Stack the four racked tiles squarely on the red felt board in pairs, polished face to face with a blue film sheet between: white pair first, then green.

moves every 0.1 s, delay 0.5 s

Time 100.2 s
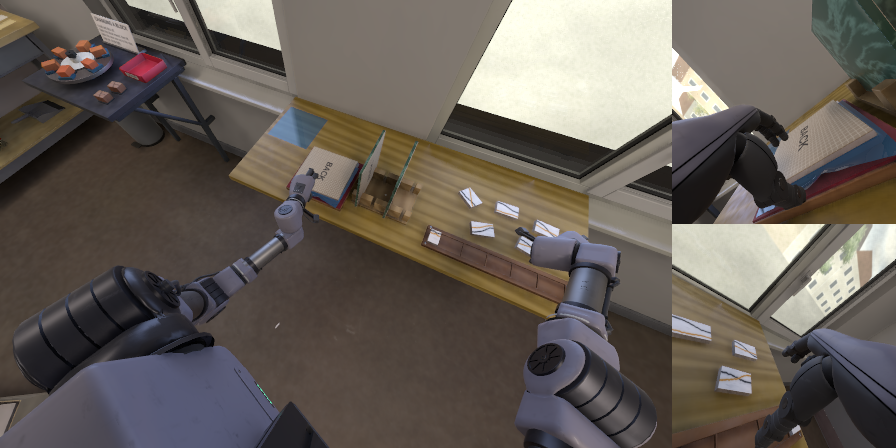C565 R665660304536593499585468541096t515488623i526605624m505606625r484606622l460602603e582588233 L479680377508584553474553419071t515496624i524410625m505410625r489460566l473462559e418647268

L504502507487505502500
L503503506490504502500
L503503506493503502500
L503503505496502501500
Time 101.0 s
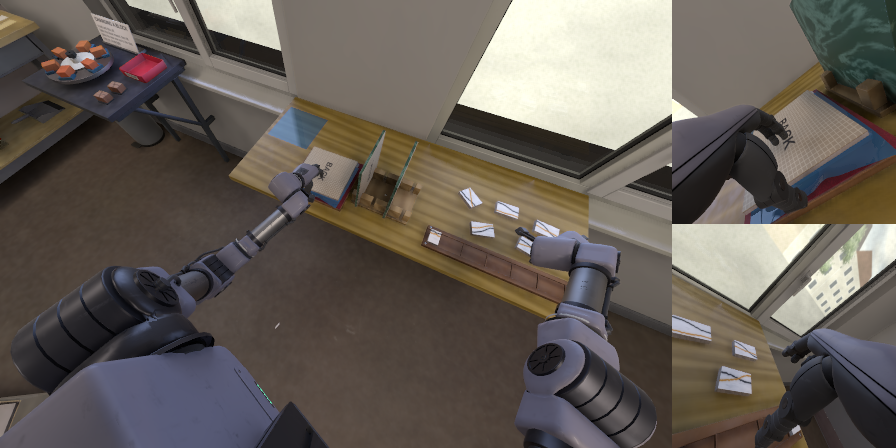C565 R665660304536593499585468541096t515488623i526605624m505606625r484606622l460602603e582588233 L481682381508598520458521412075t515499624i525408625m505409625r489460566l473462559e421644282

L505500510
L504501509
L504501507
L503502506t500497500
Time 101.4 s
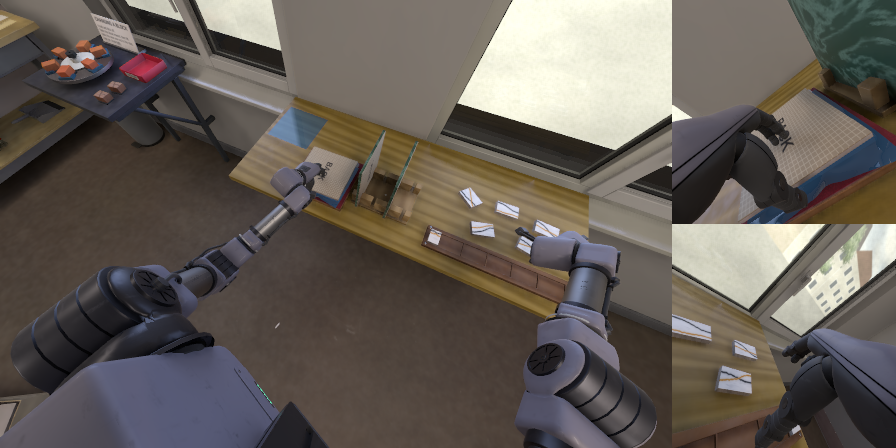C565 R665660304536593499585468541096t515488623i526605624m505606625r484606622l460602603e582588233 L482684383508598517457519412075t515499624i525408625m505409625r489460566l473462559e423643285

L503502505t500496501
L503502506t500495501
L503502507
L504502508t500492501
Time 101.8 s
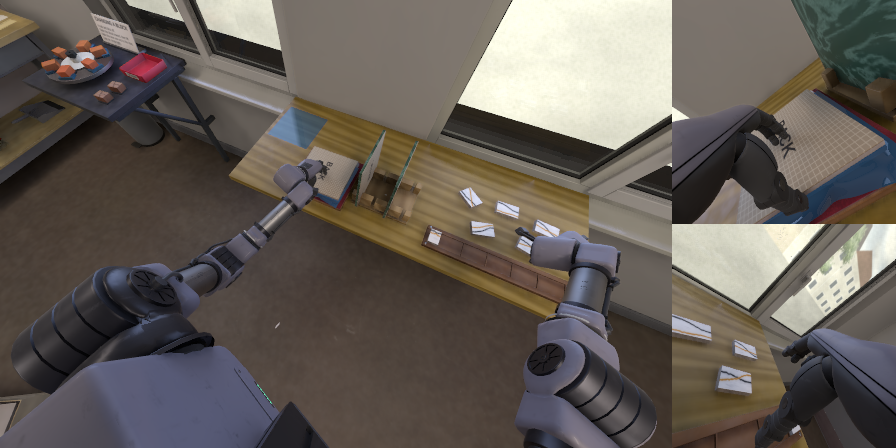C565 R665660304536593499585468541096t515488623i526605624m505606625r484606622l460602603e582588233 L484684387508598517457519412078t515501624i525408625m505409625r489460566l473462559e427643288

L504502509
L505502509t501489501
L504502508t501488501
L503502507t502486501
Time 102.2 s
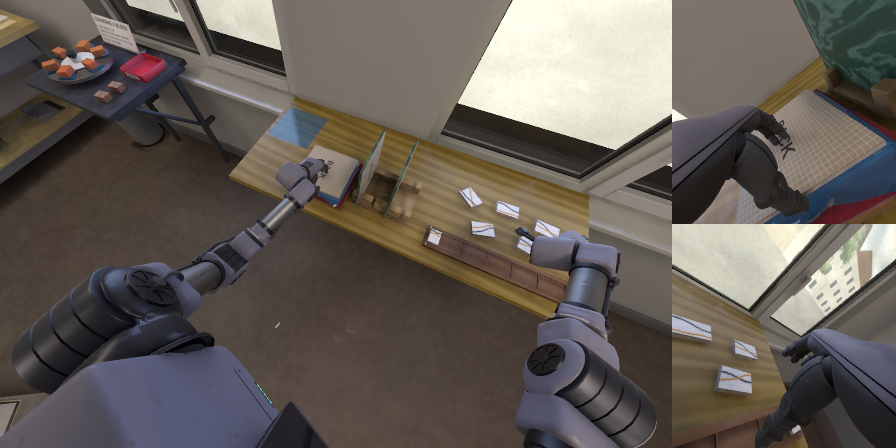C565 R665660304536593499585468541096t515488623i526605624m505606625r484606622l460602603e582588233 L485684389508598517457518412079t515503624i525408625m505409625r489460566l473462559e429643289

L502501505t502488501
L501500502t502489501
L501498500
L500497500
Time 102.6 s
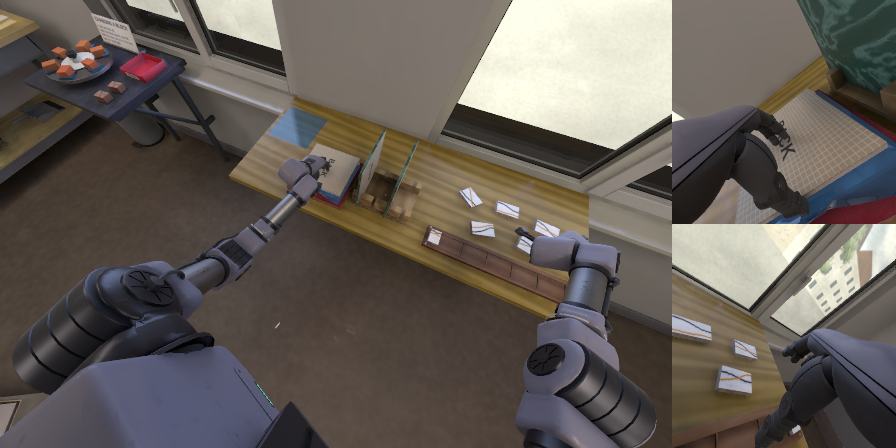C565 R665660304536593499585468541096t515488623i526605624m505606625r484606622l460602603e582588233 L487684392508598516457518412080t514503624i525408625m505409625r489460566l473462559e432642292

L500496501t501495500
Lt500497500
L500498501t500498500
Lt500499500
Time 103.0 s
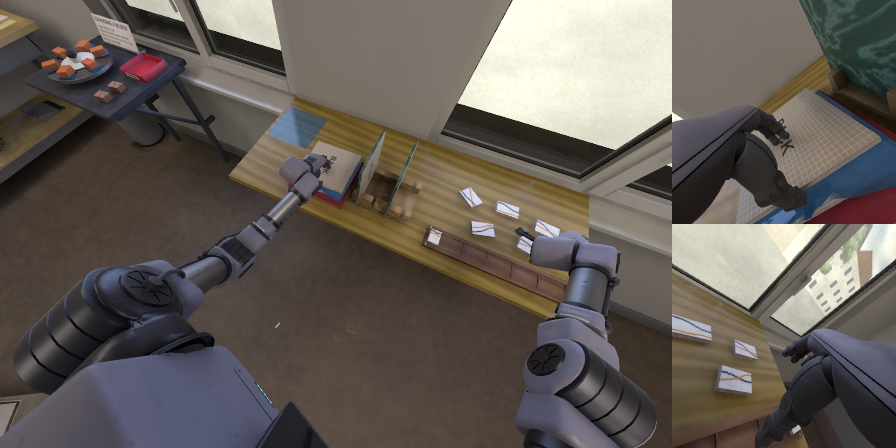C565 R665660304536593499585468541096t515488623i526605624m505606625r484606622l460602603e582588233 L487684393508598516457518412072t515496625i525408625m505409625r489460566l473462559e434641293

Lt499500500
hold
Lt499501500
Lt499502500
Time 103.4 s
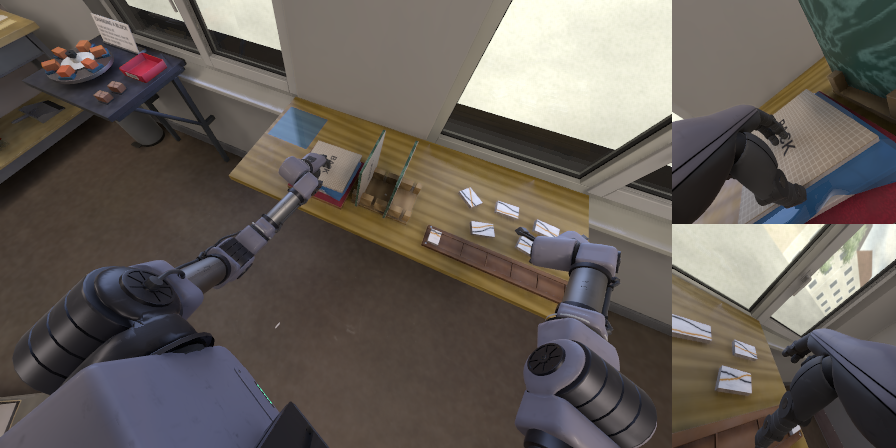C565 R665660304536593499585468541096t515488623i526605624m505606625r484606622l460602603e582588233 L487683393508598517457519412070t516494625i525408625m505409625r489460566l473462559e433641293

Lt500502500
Lt500503500
hold
hold
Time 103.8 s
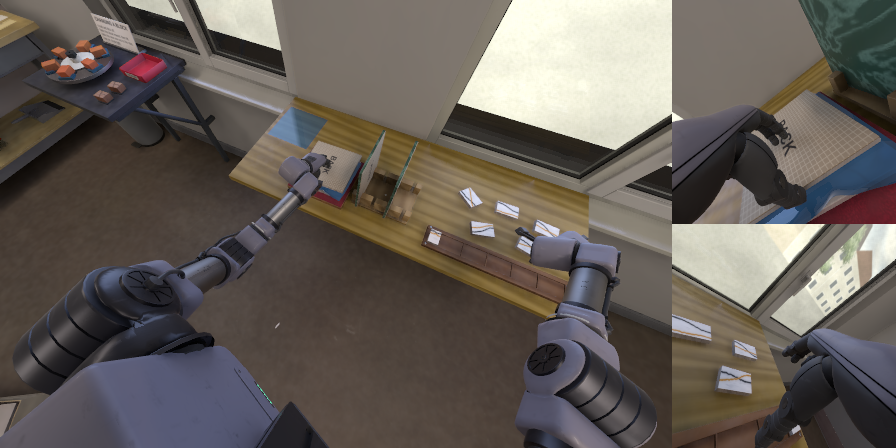C565 R665660304536593499585468541096t515488623i526605624m505606625r484606622l460602603e582588233 L487683393508598517457519412071t515494625i525408625m505409625r489460566l473462559e433641293

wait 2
L500500499
L499501498
L498503497
L498504498
L499504500
L501503502
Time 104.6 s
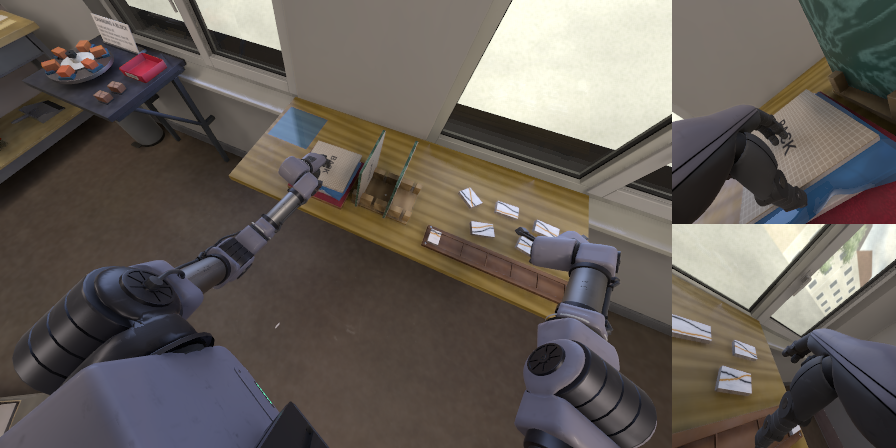C565 R665660304536593499585468541096t515488623i526605624m505606625r484606622l460602603e582588233 L487683393508598517457519412074t515498625i525408625m505409625r489460566l473462559e433641293

L502503504
L502504506t500499500
L502503507t500497500
L503503508t500495500
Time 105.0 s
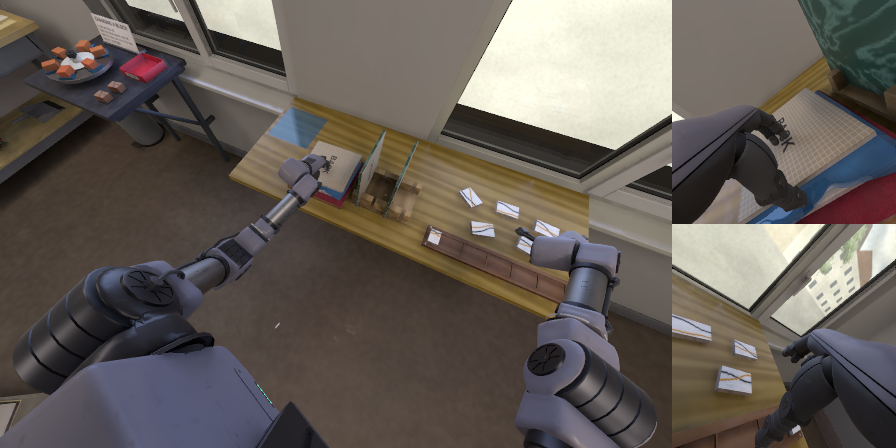C565 R665660304536593499585468541096t515488623i526605624m505606625r484606622l460602603e582588233 L487684393508598517457519412074t515498625i525408625m505409625r489460566l473462559e433642292

L502503506t500494500
L502502504t500493500
L501500501
L500497499500500500500t500493501
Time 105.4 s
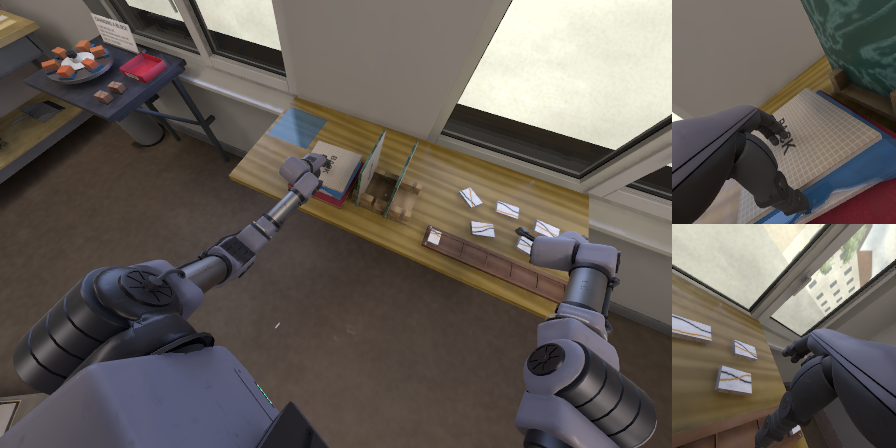C565 R665660304536593499585468541096t515488623i526605624m505606625r484606622l460602603e582588233 L487684394508598517457518412079t515503624i525408625m505409625r489460566l473462559e434641293

L500496498496500502500t500494501
L501496499493500503500
L502498500490500504500t501500500
L502501499490500505500t500503500
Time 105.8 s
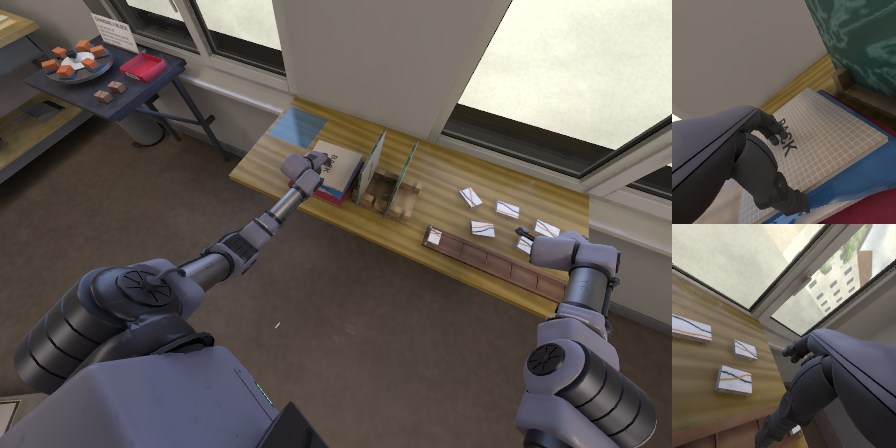C565 R665660304536593499585468541096t515488623i526605624m505606625r484606622l460602603e582588233 L488684396508598516457518412077t515500624i525408625m505409625r489460566l473462559e436640295

L501504499493500504500t500504500
L501507499496500502500
L500506499
L499507497m500499501
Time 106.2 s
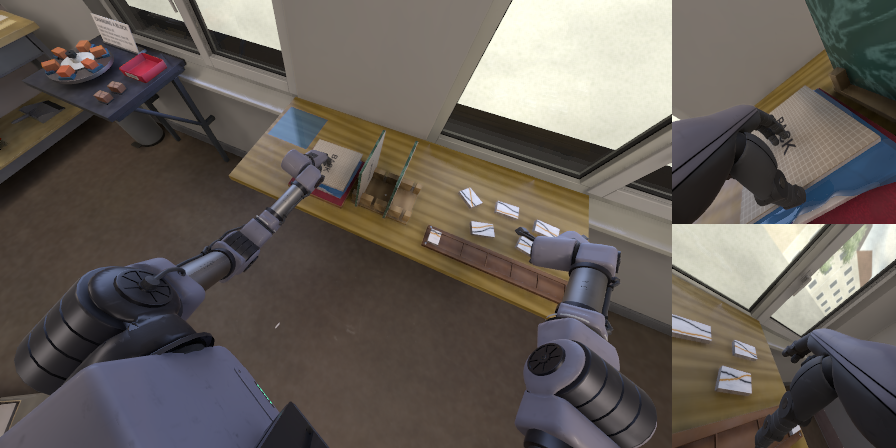C565 R665660304536593499585468541096t515488623i526605624m505606625r484606622l460602603e582588233 L488683396505599510456511411071t515494625i525408625m505409625r489460566l473462559e437639297

L497507494m500498501
L496507491
L495507489498500501500m500499502
L495507489
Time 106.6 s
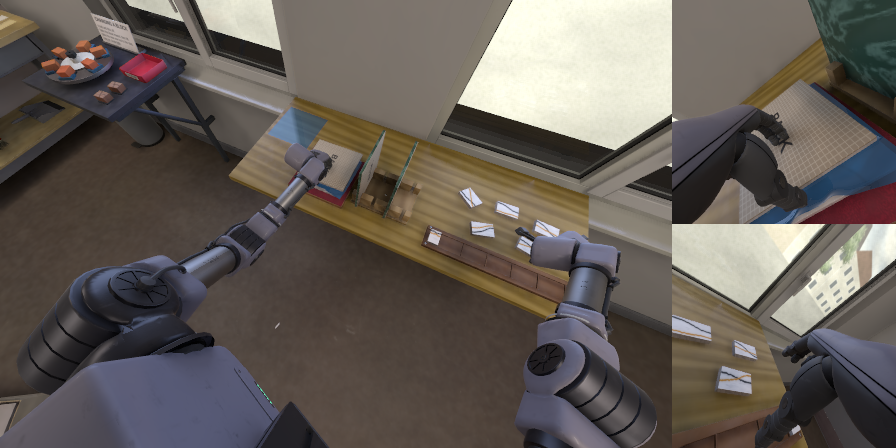C565 R665660304536593499585468541096t515488623i526605624m505606625r484606622l460602603e582588233 L488684395500600501456501410074t515498625i525408625m505410624r489460566l473462559e441637300

L496507491m500505502
L496507492m500508501
Lm500511501
Lm500513501
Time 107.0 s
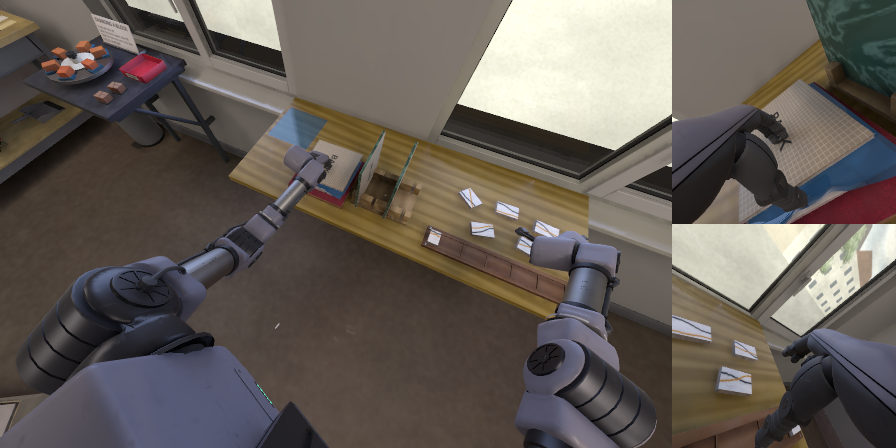C565 R665660304536593499585468541096t515488623i526605624m505606625r484606622l460602603e582588233 L488684394501600502456502410077t515498625i525408625m505405624r489460566l473462559e440638299

L498507495m500514501
Lm500514500
Lm500513500
Lm500512500
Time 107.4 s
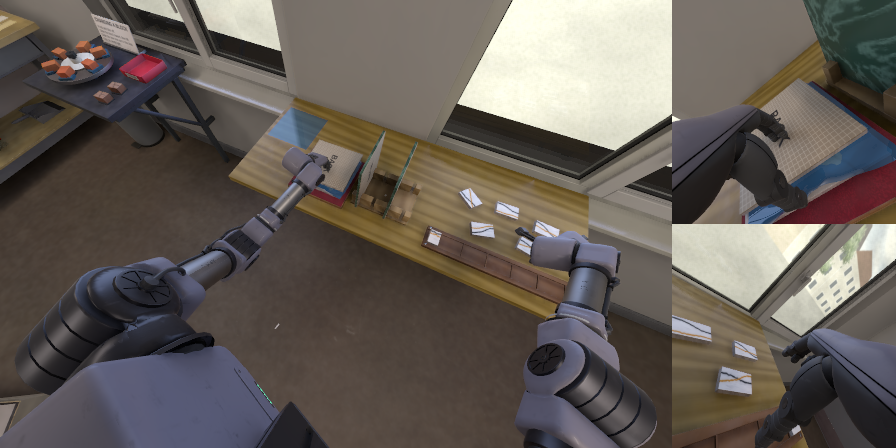C565 R665660304536593499585468541096t515488623i526605624m505606625r484606622l460602603e582588233 L487684392501600503456503410079t515498625i525408625m505400625r489460566l473462559e438639297

hold
hold
hold
Lm500507501
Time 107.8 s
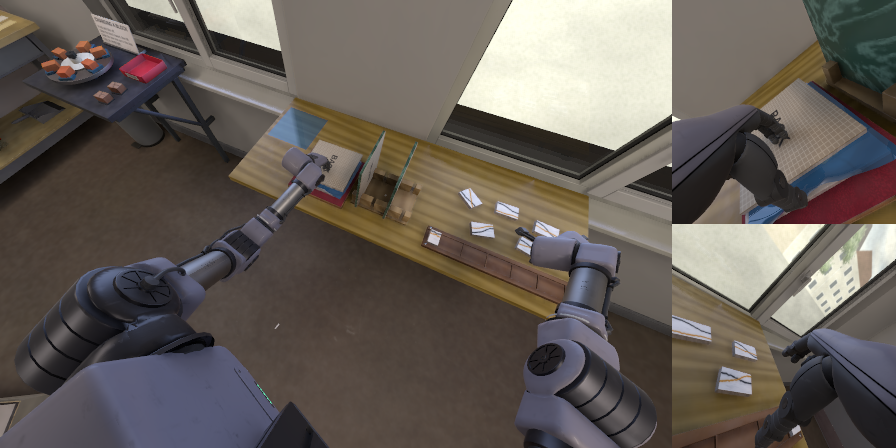C565 R665660304536593499585468541096t515488623i526605624m505606625r484606622l460602603e582588233 L487684392501600503456503410076t515498625i525408625m505407625r489460566l473462559e437639297

Lm500506501
L498507496
L498506497m500505501
L499504498m500504501
L500501499
L502497499m500503500
L504493498500500500500m500502500
L510491495503500498500m500498500
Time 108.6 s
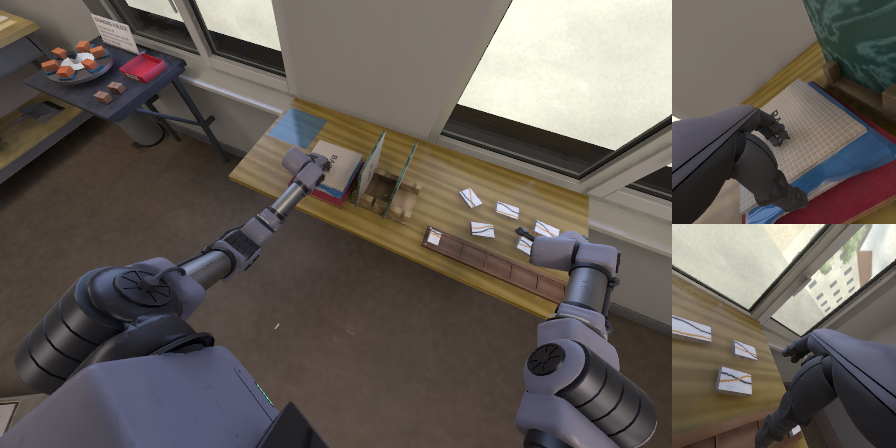C565 R665660304536593499585468541096t515488623i526605624m505606625r484606622l460602603e582588233 L487684392501600502456502410074t515498625i525408625m505411625r489460566l473462559e438639297

L516494490506500497500m500495500
L521498485508500496500
L524501482509500495500
L523503484508500495500
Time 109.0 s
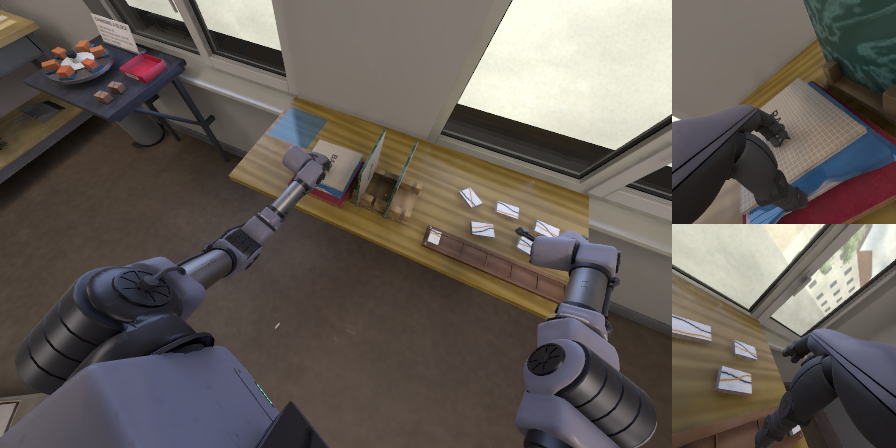C565 R665660304536593499585468541096t515488623i526605624m505606625r484606622l460602603e582588233 L487684392500600501456501410073t515498625i525408625m505413626r489460566l473462559e438639298

L517507489506500497500
L511508495
L506508498
L503506500
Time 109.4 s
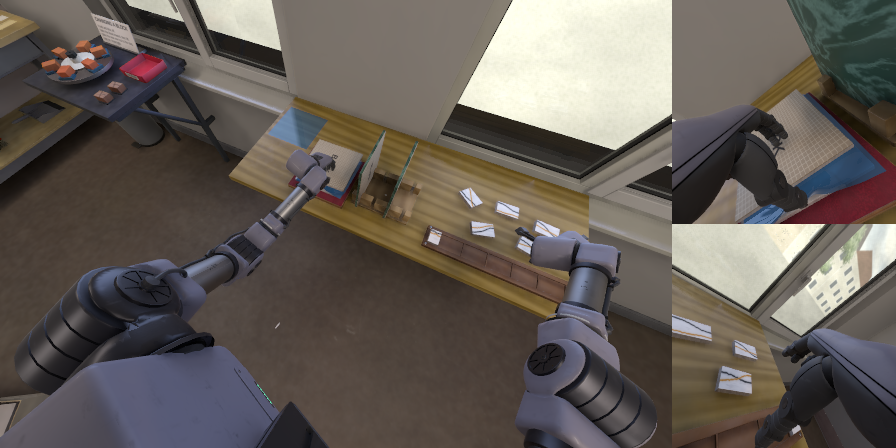C565 R665660304536593499585468541096t515488623i526605624m505606625r484606622l460602603e582588233 L493681389504600508456509411074t515498625i525408625m505410626r489460566l473462559e440641293

L500504502
L499502504
L499501507
L499501508
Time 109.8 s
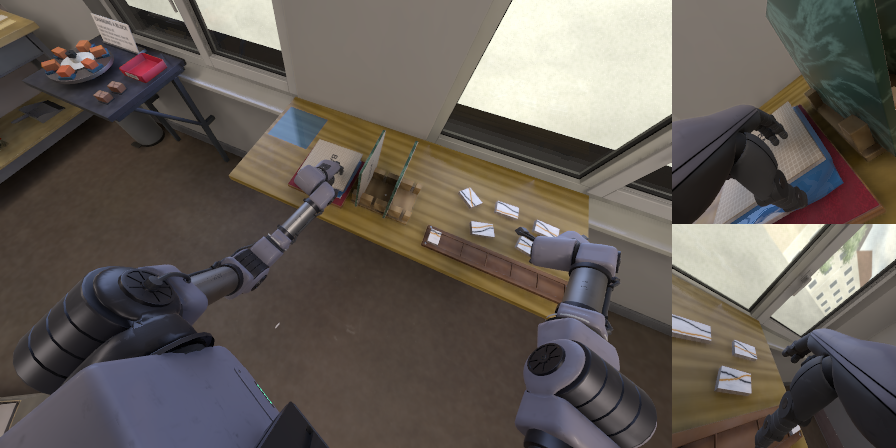C565 R665660304536593499585468541096t515488623i526605624m505606625r484606622l460602603e582588233 L501683384508598517457519412075t515498625i525408625m505409626r489460566l473462559e443645286

L499501508t499497500
L499501506
L499500503t499495500
L500496501t500496500
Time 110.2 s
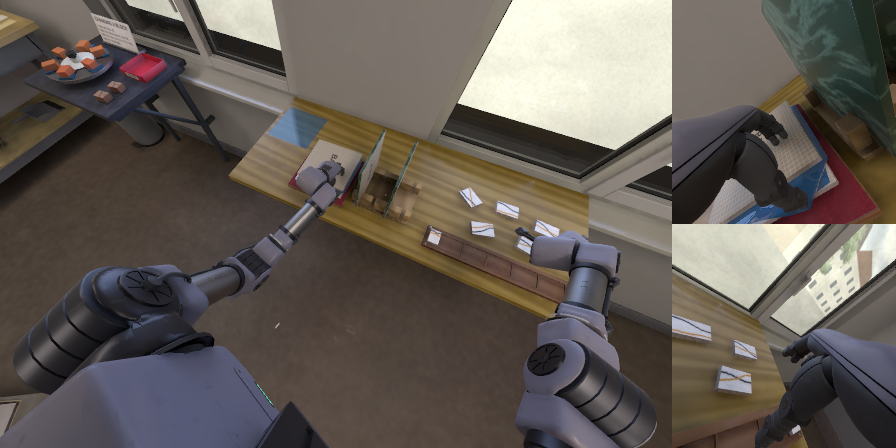C565 R665660304536593499585468541096t515488623i526605624m505606625r484606622l460602603e582588233 L501685385508598517457519412076t515499625i525408625m505409626r489460566l473462559e445645286

L500492500
L500489500t500501500
L499491500
L500495500
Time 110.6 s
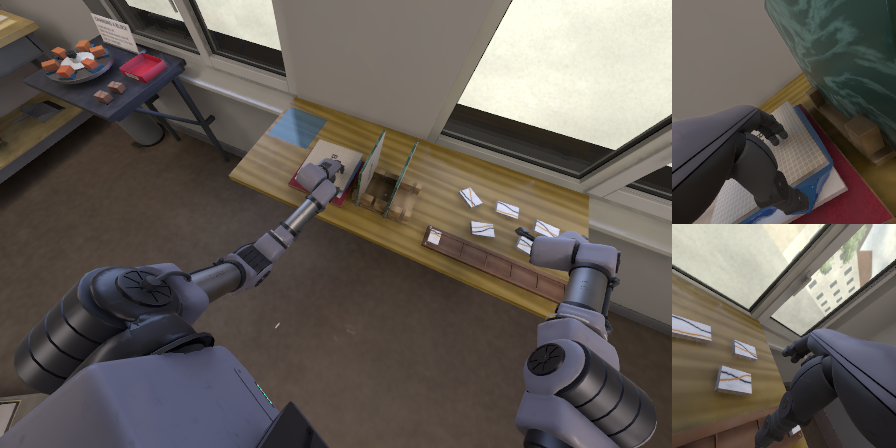C565 R665660304536593499585468541096t515488623i526605624m505606625r484606622l460602603e582588233 L501684388508598516457518412077t515500624i525408625m505409626r489460566l473462559e445644288

L500498500
hold
hold
hold
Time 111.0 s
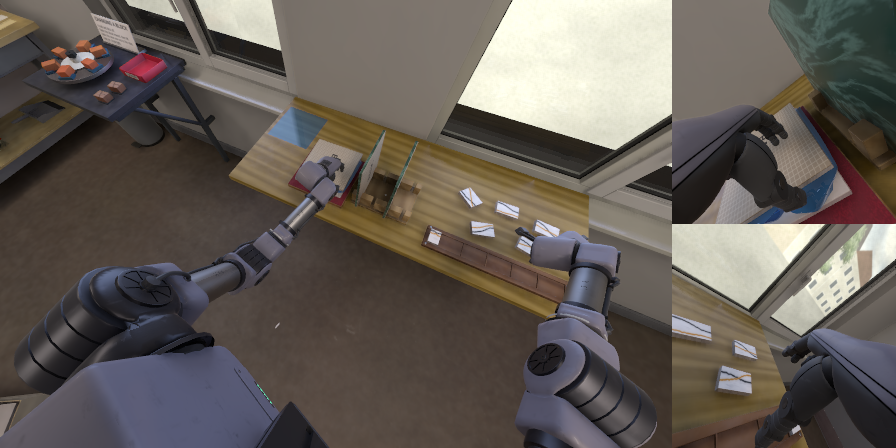C565 R665660304536593499585468541096t515488623i526605624m505606625r484606622l460602603e582588233 L501681388508598517457519412073t515497624i525408625m505409626r489460566l473462559e445644289

hold
L499500499
L498500498 B501501498
L495500496500499500500 B503503496
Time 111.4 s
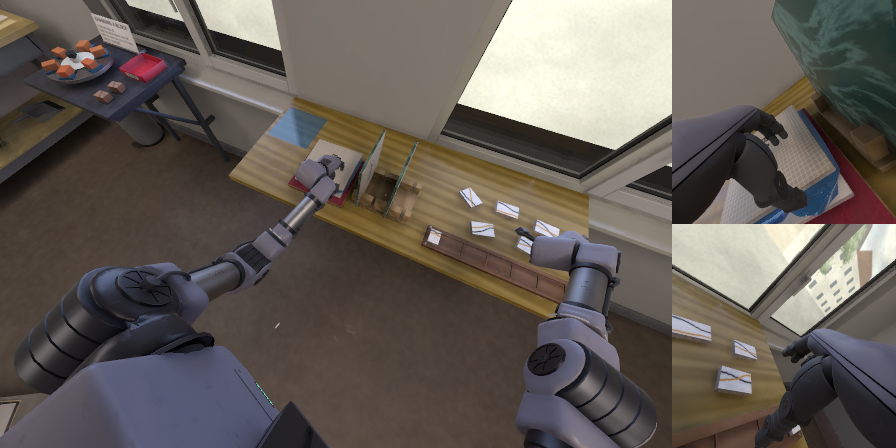C565 R665660304536593499585468541096t515488623i526605624m505606625r484606622l460602603e582588233 L501680388508598517457519412075t515498624i525408625m505409626r489460566l473462559e444643289

L493500495 B505505494
L490500493500498500500 B506506492
L488499492500498500500 B507507490
L486500489500497500500 B508509488
L484500488500497500500 B510510486
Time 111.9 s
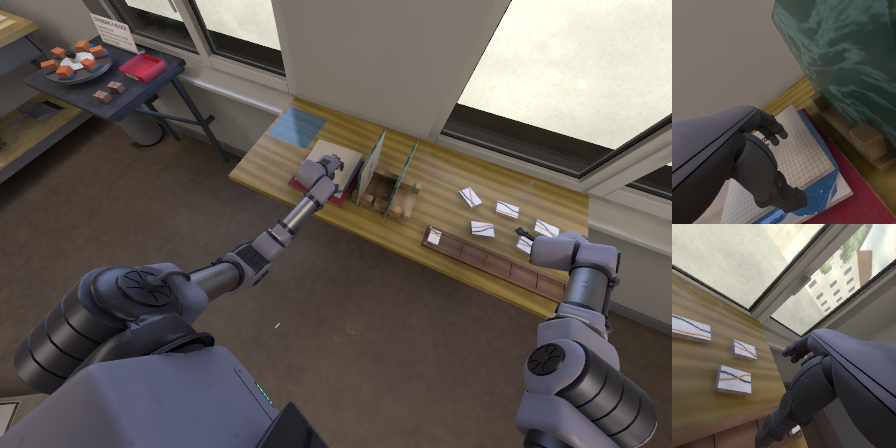C565 R665660304536593499585468541096t515488623i526605624m505606625r484606622l460602603e582588233 L501680387508598517457519412075t515498624i525408625m505409626r489460566l473462559e444644289

L483500487500497500500 B511511485
L483501486500497500500 B511512485
L483500485500497500500 B511512485
L482500485500497500500 B511511484
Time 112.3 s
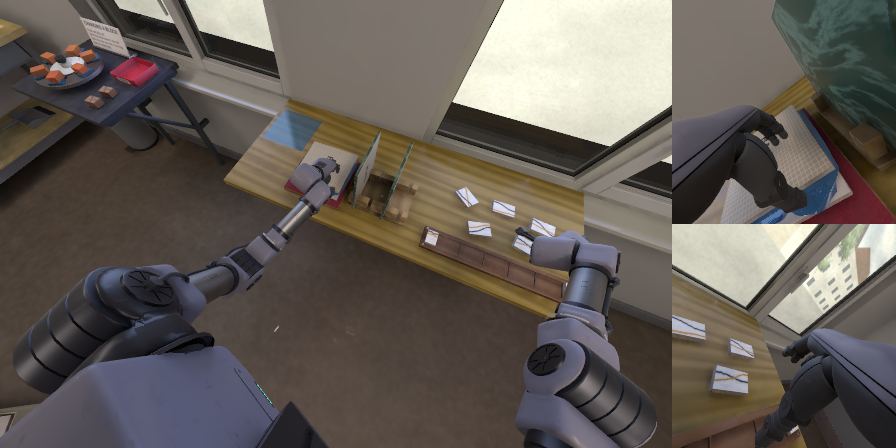C565 R664662301536593499586468540096t515488623i526605624m505606625r484606622l460602603e580590230 L495682382508598517459519411075t515498624i525408625m505409626r489460566l473462559e438647284

L483500485500497500500 B511511484
L486500486500497500500 B510511485
L485500486 B510510487
L486501488499498500500 B509509488
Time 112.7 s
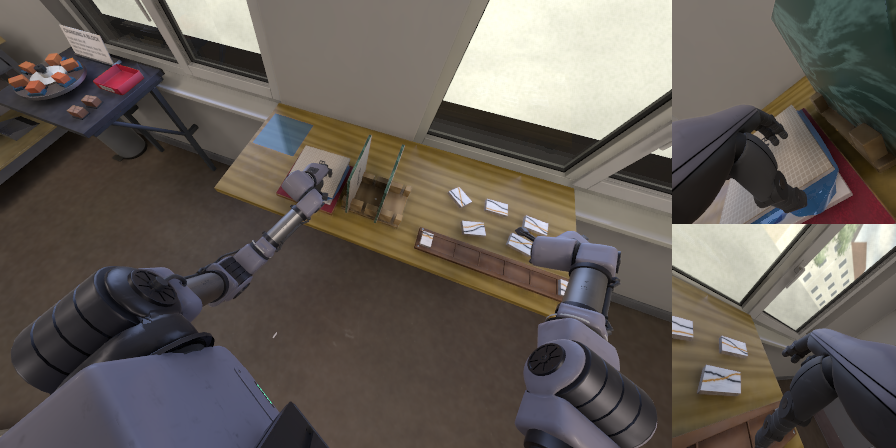C565 R663662306536593499585468542096t515488623i526605624m505606625r484606622l460602603e580590234 L486683379507598518464519409075t515498624i525408625m505409626r489460566l473462559e429649280

L489501490499498500500 B508508489
L493500492500498500500 B506507491
L494500493 B504505494
L496500496 B502503496
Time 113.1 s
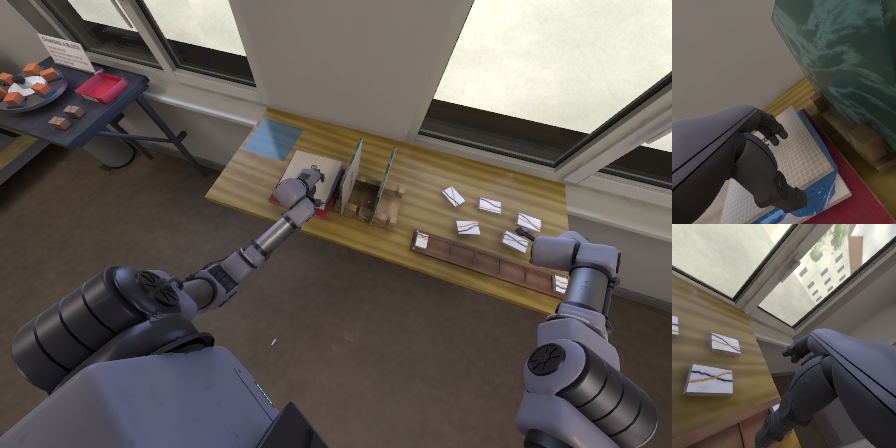C565 R662663301536593499585468541096t515488623i526605624m505606625r484606622l460602603e580591230 L479684369506598519468520407075t515498624i525408625m505409626r489460566l473462559e421650272

hold
hold
L500500500
hold
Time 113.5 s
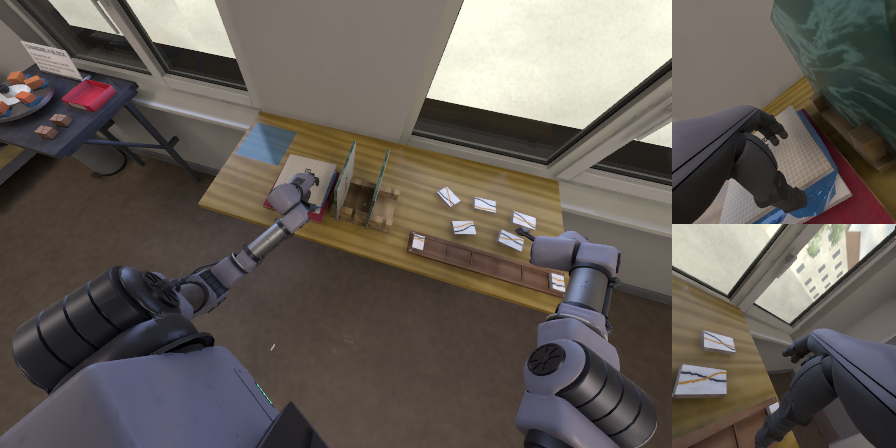C564 R668659303536593499585468542096t515488623i526605624m505606625r484606622l460602603e586587232 L480680366506598518471519406075t515498624i525408625m505409626r489460566l473462559e421646270

hold
hold
L499499506499500500500
L498498514497500501500
